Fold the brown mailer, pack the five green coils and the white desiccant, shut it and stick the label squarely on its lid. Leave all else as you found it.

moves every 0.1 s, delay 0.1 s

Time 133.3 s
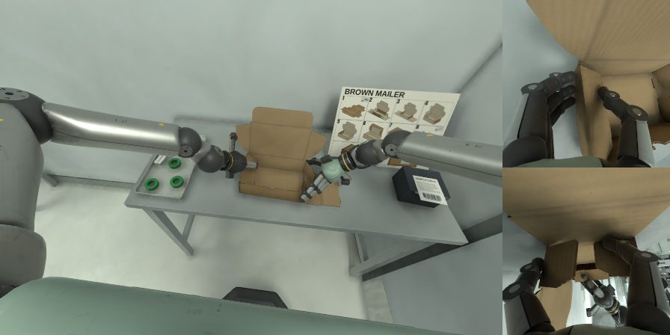C551 R547645353429571507485495401126t500426641i523534647m500588640r477598633e626556284 L497640367537573558592480466033t500527645i523476646m500476647r477476647e402551319

L500504502511490509500
Rt500509505 L499503502511490509500t500498499
Rt500514506 L500501503507494505500
Rt500519507 L500500502503498502500t500497499
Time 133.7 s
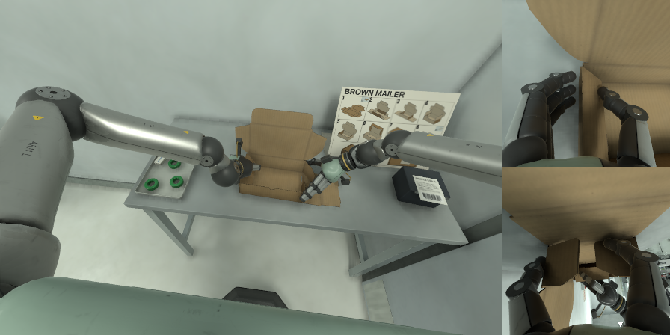C551 R547645353429570508485496401126t500431645i523535647m500588639r477599632e626556284 L497641368522567571597494476033t500526645i523476646m500476647r477476647e412554324

Rt500521505
Rt500519503i500502501
Rt500517500i500501500
hold
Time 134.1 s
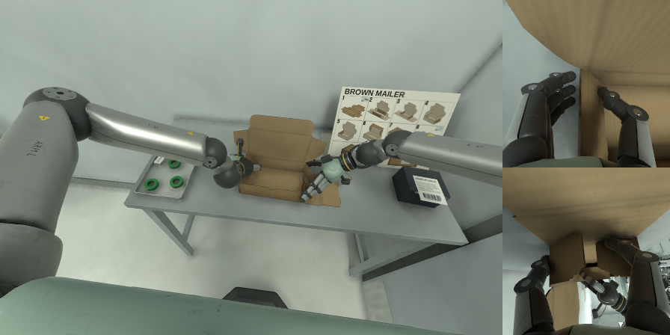C551 R547645353430570508484496401126t500437647i523537648m500590638r477600632e626556283 L497641368521567572597495476033t500526645i523476646m500476647r477476647e413554324

Lt500499500m500501500
L499500501503499501500t500499500i500504500m500505500r500504500
L498499502506498502500t500501500i500507500m500508500r500508500
L499499502508498503500t500499500i500510500m500511500r500511500
